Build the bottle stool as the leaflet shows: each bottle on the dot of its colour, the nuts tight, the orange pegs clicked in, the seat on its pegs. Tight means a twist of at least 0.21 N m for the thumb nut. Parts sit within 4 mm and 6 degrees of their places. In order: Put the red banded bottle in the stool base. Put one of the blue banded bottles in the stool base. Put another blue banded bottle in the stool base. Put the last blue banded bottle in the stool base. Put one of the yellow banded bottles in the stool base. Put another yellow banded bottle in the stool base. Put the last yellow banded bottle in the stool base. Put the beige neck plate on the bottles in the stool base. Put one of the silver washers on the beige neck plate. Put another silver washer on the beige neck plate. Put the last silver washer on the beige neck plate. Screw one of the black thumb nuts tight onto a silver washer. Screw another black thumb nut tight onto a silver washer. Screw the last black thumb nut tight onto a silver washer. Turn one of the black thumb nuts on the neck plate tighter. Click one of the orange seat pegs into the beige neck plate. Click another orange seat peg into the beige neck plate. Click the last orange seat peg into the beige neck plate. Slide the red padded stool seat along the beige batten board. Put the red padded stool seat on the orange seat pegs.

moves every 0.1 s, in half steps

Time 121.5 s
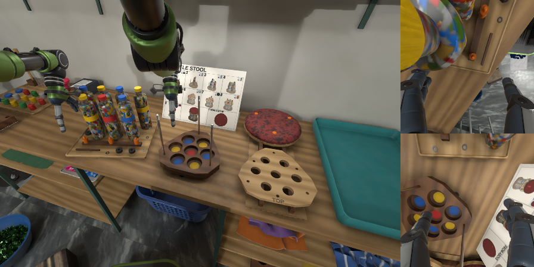C539 R471612423500600500491500600126t500425646i512574647m488574647e477526359 L360612413500600500510500400126t500575645i512426647m488426647e367526349

R501498496t500501500i500499500m500499500 L501498496
R511496505505508497500t500509500i500491500m500491500 L489492503500506500500
R529492522513518491500t500512500i500488500m500488500 L469482511500516500500t500499500i500501500m500501500
R547486546527526487500t500511500i500489500m500489500 L448470519500532500500t500491500i500509500m500509500
R560480571540530487500t500510499i500490499m500490499 L436464524500546500500t500488500i500512500m500512500
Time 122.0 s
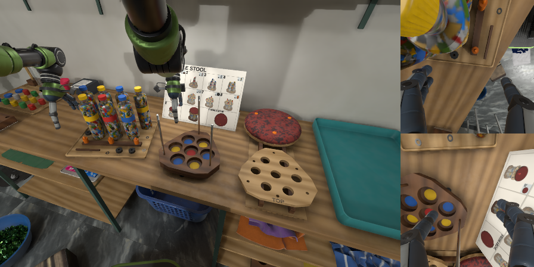C539 R476611429506599509501491600106t500438646i512561647m488561647e478527358 L355610415500600500497500400121t500570646i512432647m488432647e365523352

R567472588549522490500t500511500i500489500m500489500 L432460523500556500500t500489500i500511500m500511500
R569464597556510494500t500511500i500489500m500489500 L435462515500562500500t500489500i500511500m500511500
R572456591557498497500t500512500i500488500m500488500 L441464507500564500500t500489500i500511500m500511500
R576452574554490496500t500511500i500489500m500489500 L449464501501564503500t500489500i500511500m500511500
R586452547547488496500t500511500i500489500m500489500 L453466496501564503500t500489500i500511500m500511500
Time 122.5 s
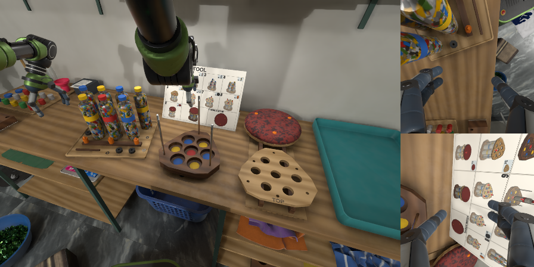C539 R492603449510588547504453588072t500455646i512544647m488544647e484532353 L341602419501600500452500412087t500553646i512449647m488449647e362522352

R595456519540490493500t500511500i500488500m500488500 L459468491501564503500t500489500i500511500m500511500
R602462488531498495500t500512500i500488500m500488500 L462470488499562502500t500489500i500511500m500511500
R609470460524506497500t500505499i500496499m500496499 L465472485499562502500t500489500i500511500m500511500
R610478436515514498500t500518496i500487498m500487498 L466472481500564500500t500489500i500512500m500512500
R605484419510520501500t500506499i500496499m500496499 L467472477500564500500t500495499i500504499m500504499
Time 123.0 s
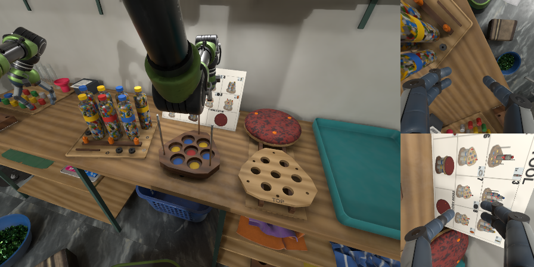C539 R515596444513577563504437577040t500472644i512529646m488529646e491541339 L333596417501600500417500445054t500536646i512465647m488465647e363531342

R596488406505524504500t500516496i500487498m500487498 L468470473500564500500t500483496i500513498m500513498
R586492397500528506500t500494502i500503501m500503501 L470470470499564502500t500496499i500503499m500503499
R577496392498530508500 L473470466499564502500t500484496i500513498m500513498
R568498389495532509500 L474472463502564501500t500505502i500498501m500498501
R554498399495530509500 L476470455502562501500
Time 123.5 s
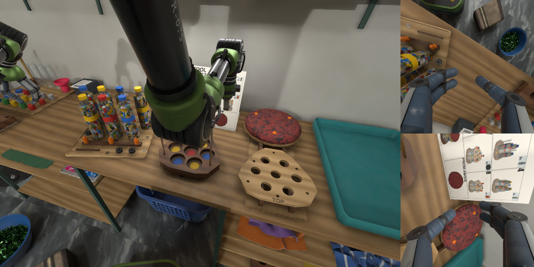C539 R533595421522578558524438574044t500469646i512530646m488530646e494548322 L327589410500600500400500490036t500526644i512473646m488473646e363541329

R538498418496524507500 L477468447500562500500
R523498446496516505500t500499500 L478464437500562500500
R511500472 L478462428500562500500
L483464428500554500500
L487470433500540500500
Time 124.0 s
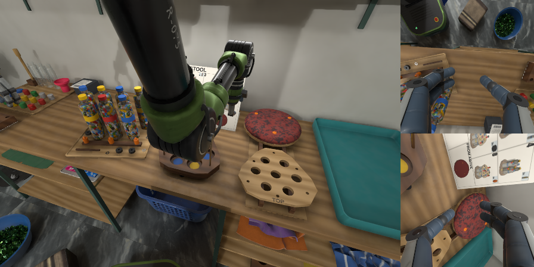C539 R537595412525580555533440573045t500468646i512530647m488530647e493550316 L322582396500600500406500535045t500532646i512469647m488469647e364548312

L492480451500526500500
hold
L499496489
hold
hold
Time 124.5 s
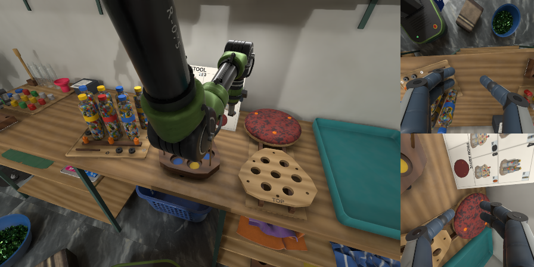C539 R537595412525580555533440573045t500468646i512530647m488530647e493550316 L321580392500600500409501542045t500532646i512469647m488469647e365550307

hold
hold
R499496496
R499496496 L499498496
R499496496
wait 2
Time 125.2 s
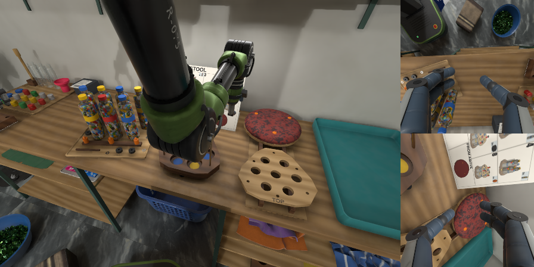C539 R537595412525580555533440573045t500468646i512530647m488530647e493550316 L321580392500600500409501542045t500532646i512469647m488469647e365550307

hold
B500497495
B501489482
B503478465
B503469450
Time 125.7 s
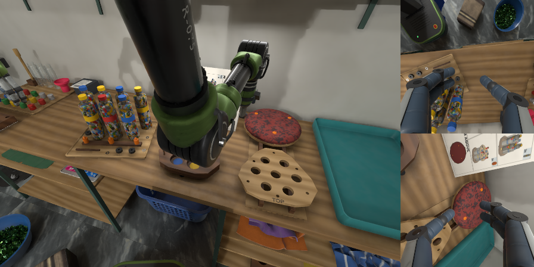C539 R552594404529580553538440570045t500468646i512530647m488530647e501550313 L336580401501600500413501549045t500532646i512469647m488469647e372550311

B503463440
B503460436
B503461438
B503465445
B502473456
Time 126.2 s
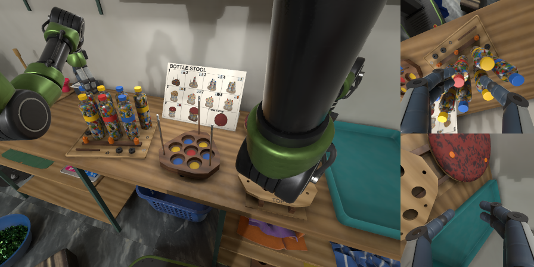C539 R603595375539580545553440560045t500468646i512530647m488530647e529550298 L391579420500600499426500567045t500532646i512469647m488469647e403550326

B501484472
B500494489
hold
hold
hold
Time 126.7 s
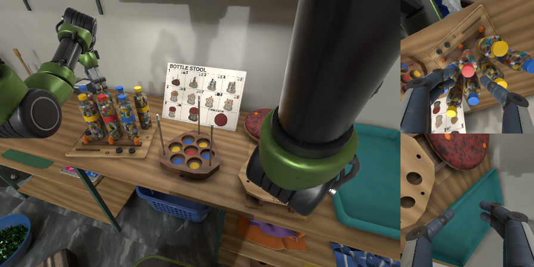C539 R607594370541580544555440558045t500468646i512530647m488530647e535550294 L397580422501600499428501569045t500532646i512469647m488469647e410550328

hold
hold
hold
hold
hold
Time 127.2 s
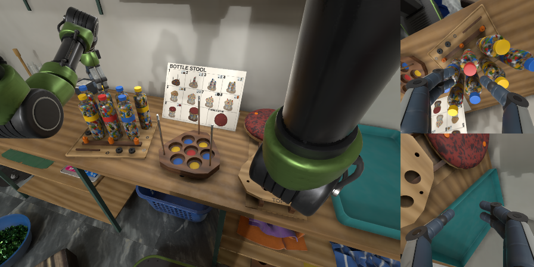C539 R608595370541580544555440558045t500468646i512530647m488530647e535550294 L398580422500600499428500570045t500532646i512469647m488469647e411550328

hold
L495502503
L496504505500498500500
L496514505
L499522502
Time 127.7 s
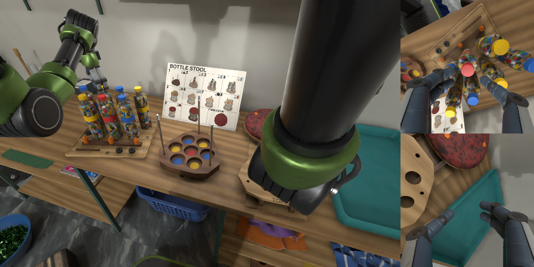C539 R608595370541580544555440558045t500468646i512530647m488530647e535550294 L397582423500600499428501569045t500532646i512469647m488469647e410550328

L498520499
hold
hold
hold
hold
L495514496t500497500i500502500m500502500
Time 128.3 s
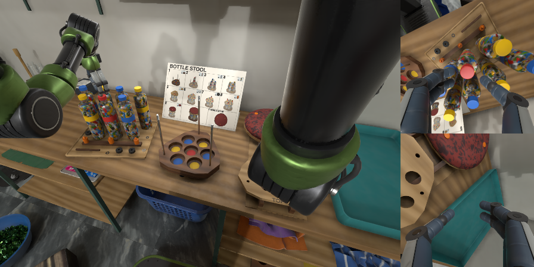C539 R608595370541580544555440558045t500468646i512530647m488530647e535550294 L397584423500600499427501569045t500532646i512469647m488469647e410550328

L491528495t500491498i500506499m500506499
L492538493t500496499i500503500m500503500
L494536494502502501500t500501500i500500501m500500501
L497524495i500498501m500498501
hold
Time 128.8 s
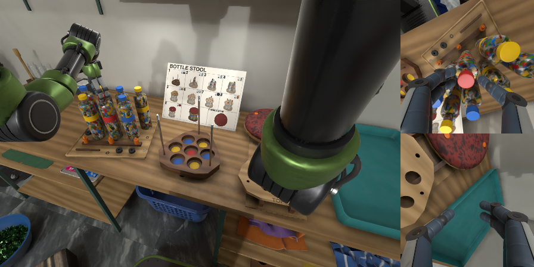C539 R608595370541580544555440558045t500468646i512530647m488530647e535550294 L396590423500600500428500569040t500529645i512472647m488472647e410551325

L498502499
Lt500496500i500505499m500505499
Lt500488500i500513499m500513499
hold
Lt500497499i500503499m500503499
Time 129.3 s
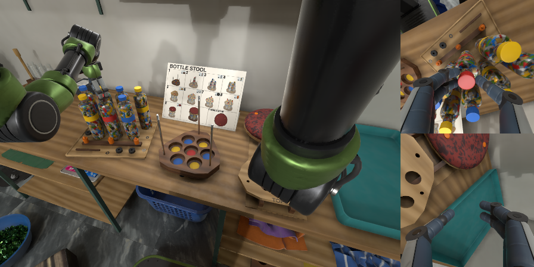C539 R608595370541580544555440558045t500468646i512530647m488530647e535550294 L396591423500600500428500569024t500522646i512481646m488479647e410551325

Lt500487495i500509497m500510496
Lt500475488i500517493m500520492
L501496498t500469483i500523490m500526489
L501480498501500498500t500476488i500518492m500523491
L499462497t500481492i500516494m500521493
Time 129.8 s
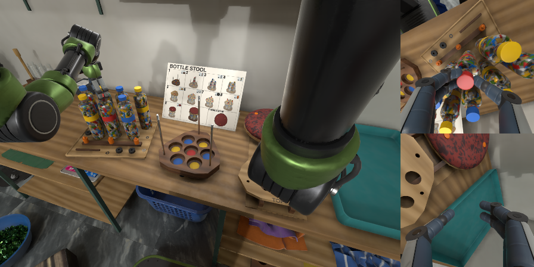C539 R608595370541580544555440558045t500468646i512530647m488530647e535550294 L396590423500600500428500569020t500518643i512483645m488479646e410551325

L499442497499500497500
L499432497
L499434497
L499448497498500499500t500477490i500519493m500524491
L499466497t500475488i500521491m500526489
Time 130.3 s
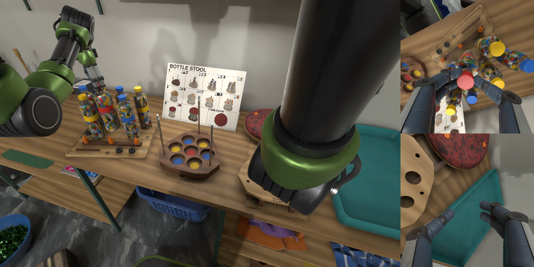C539 R608595370541580544555440558045t500468646i512530647m488530647e535550294 L396578423501600499428501570020t500518644i512483645m488479647e410550329

Lt500472485i500524489m500528487
hold
hold
L510498476t500472486
L526498451
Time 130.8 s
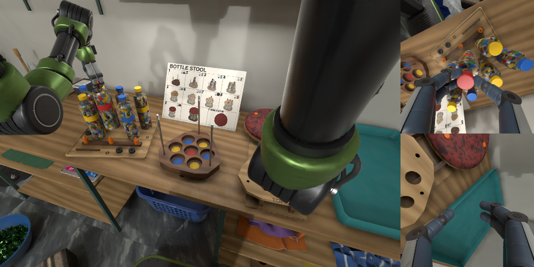C539 R608595370541580544555440558045t500468646i512530647m488530647e535550294 L396576422501600499428502570019t500518643i512483645m488480646e410550329

L547498422500506500500
L566498407500514500500
L587498410500522500500
L605498424499528497500
L620498445499534497500
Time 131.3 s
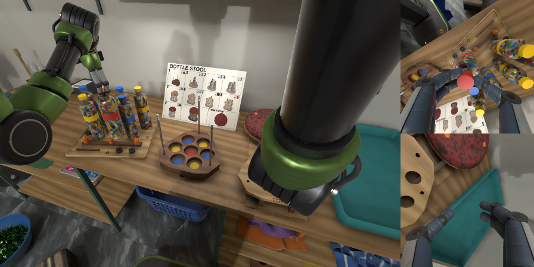C539 R608594370541580544555440558045t500468646i512530647m488530647e535550294 L411576405501600499436501577019t500518643i512483645m488480646e412553312

L629498462499538497500
L632500478500538500500
L635502489500538500500
L635504496499538497500
L637504498499538497500
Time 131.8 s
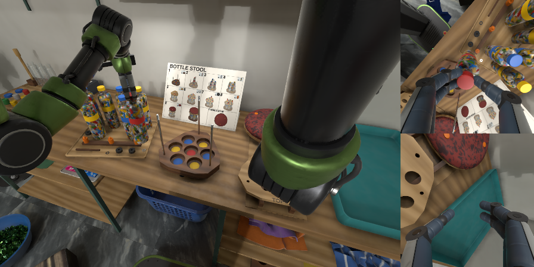C539 R608595370541580544555440558045t500468646i512530647m488530647e535550294 L440577399500600498461502592019t500518643i512483645m488480646e414553311

L637504498501536498500
L638504494501534498500
L636504488501534498500
L634504479499534497500
L628506473501532498500t500473487m500529487
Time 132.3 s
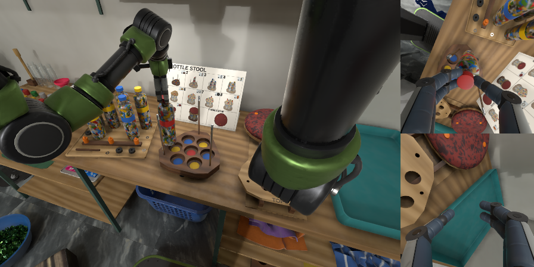C539 R608595370541580544555440558045t500468646i512530647m488530647e535550294 L470578398500600498486502599019t500518643i512483645m488480646e422551317

L616506469501528498500
L594508473501524498500
L570508478499518497500
L540504487
hold
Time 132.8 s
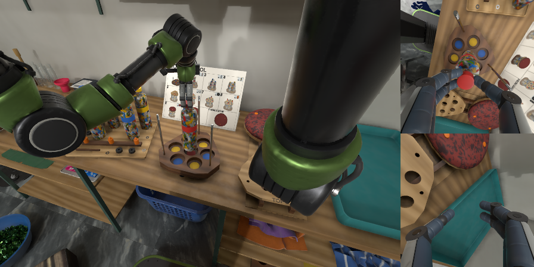C539 R608595370541580544555440558045t500468646i512530647m488530647e535550294 L490580392500600498503502600020t500518644i512483645m488480646e429550320

L501498496501502498500
hold
hold
hold
L497514501
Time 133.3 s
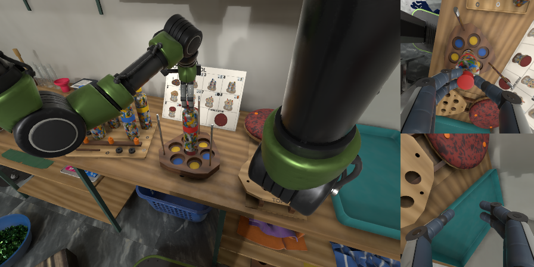C539 R608595370541580544555440558045t500468646i512530647m488530647e535550294 L491580392500600498504502600019t500518644i512483645m488480646e429550319

L495530503
L495542503
L494540500
L496528499
hold
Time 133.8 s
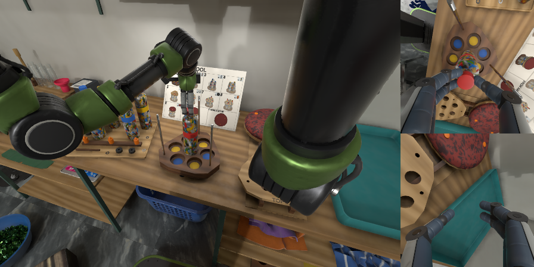C539 R608595370541580544555440558045t500468646i512530647m488530647e535550294 L490588393500600498504502600020t500518644i512483645m488480646e428550318

hold
hold
L496500499t500486495i500513495m500516494
Lt500501500i500501500m500501500
Lt500501500i500499500m500499500
Lt500502500i500497500m500497500
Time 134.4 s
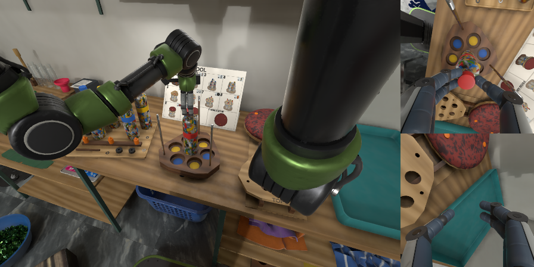C539 R608595370541580544555440558045t500468646i512530647m488530647e535550294 L490588393500600498504502600024t500521644i512482646m488479647e428550318

Lt500502500i500496500m500496500
L499500497t500505500i500493500m500495500
Lt500506501i500493501
hold
Lt500502501
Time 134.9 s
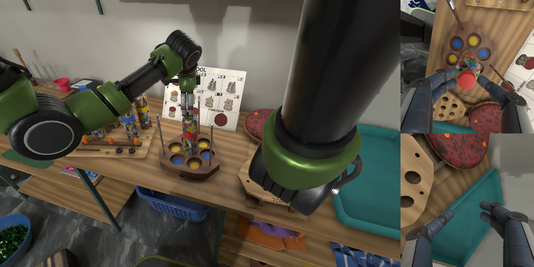C539 R608595370541580544555440558045t500468646i512530647m488530647e535550294 L490588393500600498504502600037t500528645i512474646m488473647e427550318

hold
L496486499t500504500i500495500m500496500
L496466501
L488450505500496500500t500504500
L475446513500492500500
L452458525500488500500
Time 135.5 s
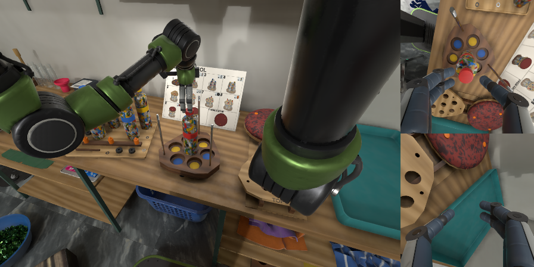C539 R608595370541580544555440558045t500468646i512530647m488530647e535550294 L489582394500600498502502600045t500532645i512469647m488470647e428550320

L429474539500482500500
L411488552502476501500
L396496560502470501500
L388498566502468501500
L383500566502468501500
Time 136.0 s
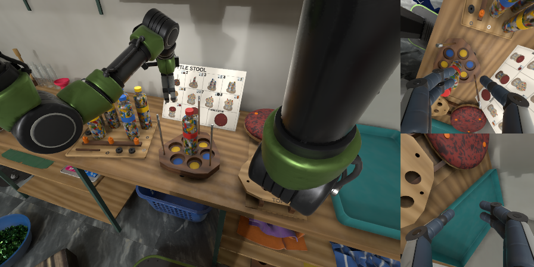C539 R608595370541580544555440558045t500468646i512530647m488530647e535550294 L470578405501600499483501599045t500532645i512469647m488469647e425550322

L383500568501468503500
L383500568501468503500
L384500569501468503500
L385498567502470501500
L385498567502472501500
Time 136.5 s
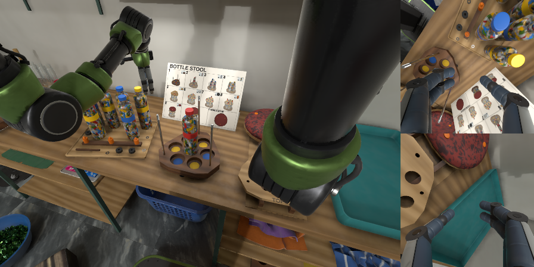C539 R608595370541580544555440558045t500468646i512530647m488530647e535550294 L445579421501600499460501592045t500532645i512469647m488469647e421549329

L383498566502472501500
L383500568502472501500
L383500566501472503500
L390502564501474503500
L400506559502476501500
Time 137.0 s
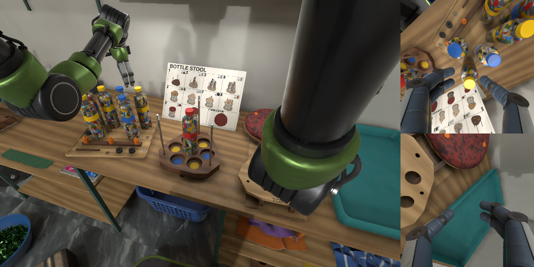C539 R608595370541580544555440558045t500468646i512530647m488530647e535550294 L420579436501600500442501581045t500532645i512469647m488469647e417546340

L421514547500482500500
L445526529500488500500
L470526516
L486518506502496501500
hold
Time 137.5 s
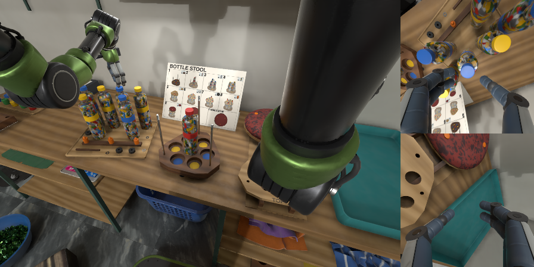C539 R608595370541580544555440558045t500468646i512530647m488530647e535550294 L408584444501600499435501576045t500532645i512469647m488469647e414543345

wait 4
L501498498
hold
hold
hold
L497512497m500501500
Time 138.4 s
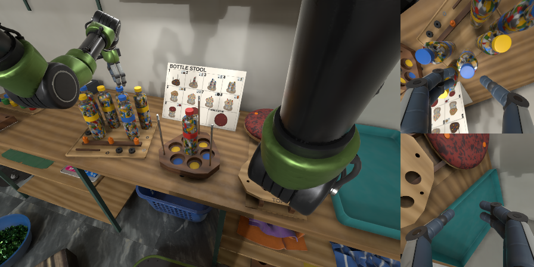C539 R608595370541580544555440558045t500468646i512530647m488530647e535550294 L408584444501600500434501575045t500532645i512469647m488469647e414543345

L493528496t500494499i500504499m500505499
L493538496t500498500i500502500m500502500
L495534496t500493499i500506499m500506499
L497522497t500501500i500500501m500499500
L499510497
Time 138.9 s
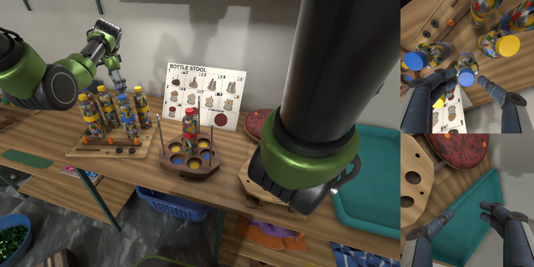C539 R608595370541580544555440558045t500468646i512530647m488530647e535550294 L408590443501600500434501575036t500527645i512473646m488474646e413544344

Lt500503501
Lt500497501i500504500m500504501
Lt500489501i500513500m500511501
Lt500488500m500512500
Lt500495499i500505499m500504499
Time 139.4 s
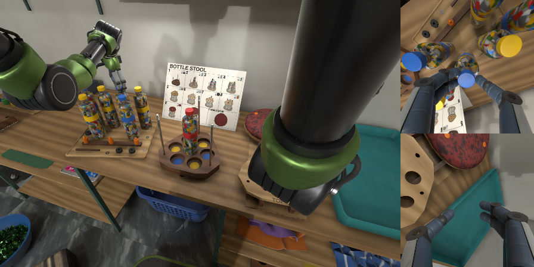C539 R608595370541580544555440558045t500468646i512530647m488530647e535550294 L408591443501600500434501575024t500522646i512480647m488480647e413544344

Lt500484493i500512495m500512495
Lt500473486i500521491m500521491
L499496497t500468482i500526488m500526488
L499480497m500526489
L499462497t500471484i500527488
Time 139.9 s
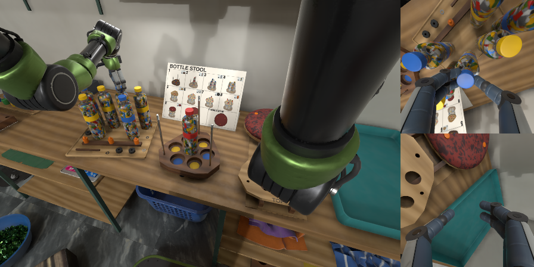C539 R608595370541580544555440558045t500468646i512530647m488530647e535550294 L408590443501600500434501575020t500518644i512481646m488481646e413544344

L498442499498500499500t500471485
L498430499
L498434499
L499446497
L499468497499500497500
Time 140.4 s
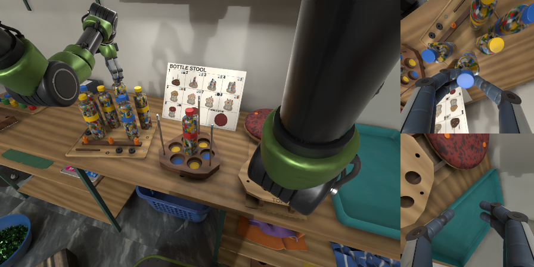C539 R608595370541580544555440558045t500468646i512530647m488530647e535550294 L407578444501600499434501575020t500518644i512481646m488481646e413542347

L499484497
hold
hold
hold
L491496476500498500500
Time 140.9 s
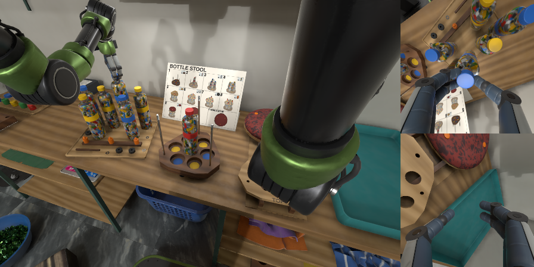C539 R608595370541580544555440558045t500468646i512530647m488530647e535550294 L407576444502600498434502575020t500518644i512481646m488481646e413542347

L477496453500494500500
L460498421500490500500
L451498401500488500500
L457498388500488500500
L472498387
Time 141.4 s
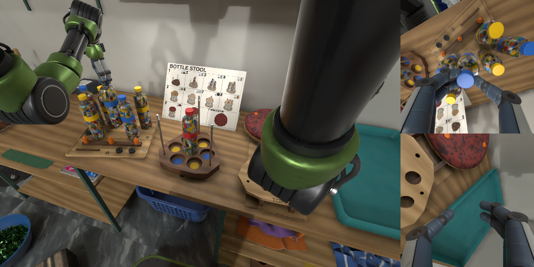C539 R608595370541580544555440558045t500468646i512530647m488530647e535550294 L400576428502600499429502571020t500518644i512481646m488481646e411548334

L503498390499498502500
L532498395497506501500
L566498401497516501500
L589498410498524499500
L603498417498530499500t500472486i500527487m500527488
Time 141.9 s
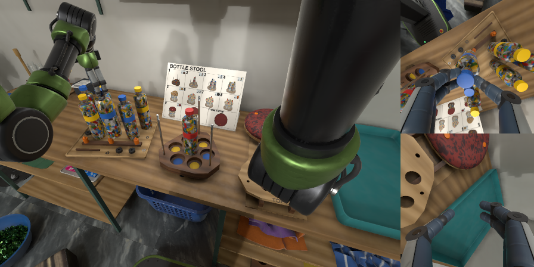C539 R608595370541580544555440558045t500468646i512530647m488530647e535550294 L408576405501600499434502575020t500518644i512481646m488481646e412553313

L611498425501532498500
L614498430501536498500
L616498431501538498500
L614498429498540499500
L613498426498542499500
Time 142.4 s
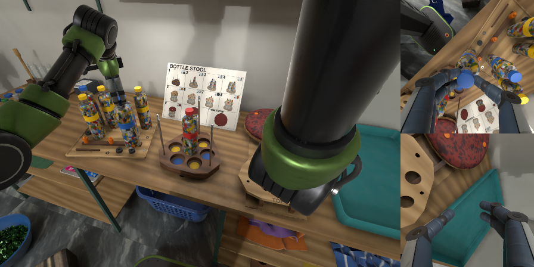C539 R608595370541580544555440558045t500468646i512530647m488530647e535550294 L433576389500600499456501590020t500518644i512481646m488481646e410553300

L613498426499544497500
L615500427499544497500
L617500432499544497500
L621502441499544497500
L627504455499542497500
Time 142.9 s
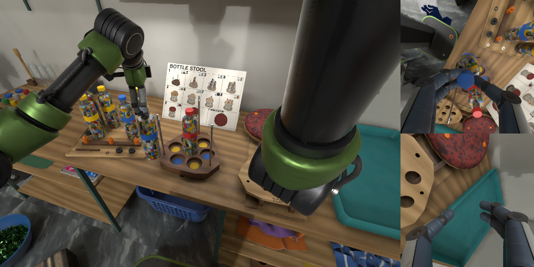C539 R608595370541580544555440558045t500468646i512530647m488530647e535550294 L458576374500600499488501599020t500518644i512481646m488481646e407553298

L630506471499540497500
L634506485499536497500
L636504500499530497500
L633502516499522497500
L627502535501516498500
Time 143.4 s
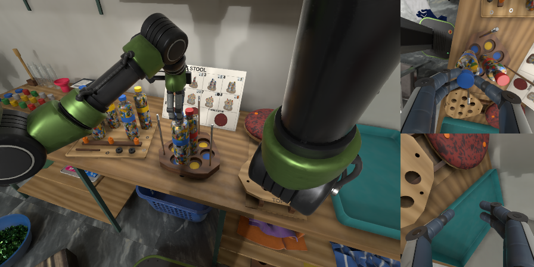C539 R608595370541580544555440558045t500468646i512530647m488530647e535550294 L487578372499600498513502599020t500518644i512481646m488481646e419553309

L613504556
L596506569
L571508568
L549514559501498498500
L527524540
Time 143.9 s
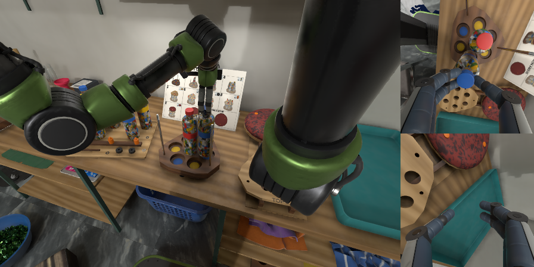C539 R608595370541580544555440558045t500468646i512530647m488530647e535550294 L507580385499600498517502599020t500518644i512481646m488481646e436548320

L512534521
L502540507
L497538501
L498526499
hold
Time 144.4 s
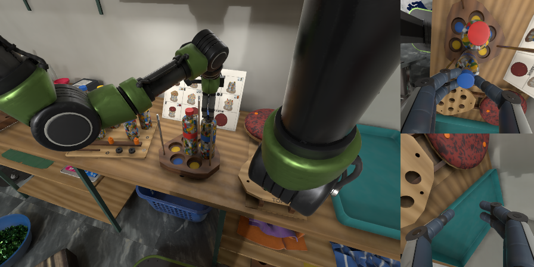C539 R608595370541580544555440558045t500468646i512530647m488530647e535550294 L509588387500600498516502599020t500518644i512481646m488481646e437548321

L498502499
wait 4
L496498499
hold
Lt500472487i500528487
L497498497
hold
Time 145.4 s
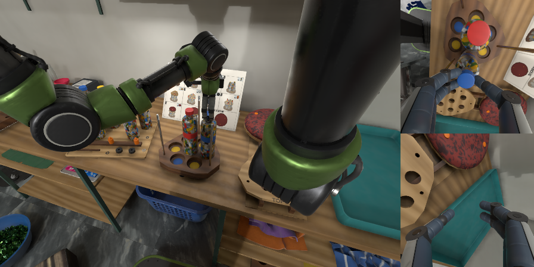C539 R608595370541580544555440558045t500468646i512530647m488530647e535550294 L509588388500600498516502599020t500519644i512482646m488481646e437548321

hold
L496500499t500485495i500514495m500514495
Lt500499500i500500501m500500501
Lt500501500i500499500m500498500
Lt500502500i500497500m500497500
Lt500503499i500497499m500497499
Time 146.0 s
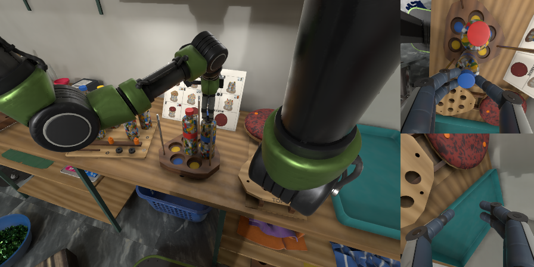C539 R608595370541580544555440558045t500468646i512530647m488530647e535550294 L509588388500600498516502599025t500521645i512480646m488479647e437548321

Lt500505500i500494500m500494500
Lt500506500i500494500
Lt500504501
hold
hold
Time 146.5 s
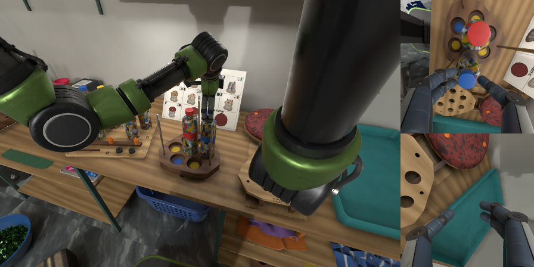C539 R608595370541580544555440558045t500468646i512530647m488530647e535550294 L508589388500600498516502599037t500528645i512473646m488474646e437548321

L496486499t500504500i500496500m500495500
L496464499
L489446503501498498500t500504500
L475442507501494498500
L452456514500488500500
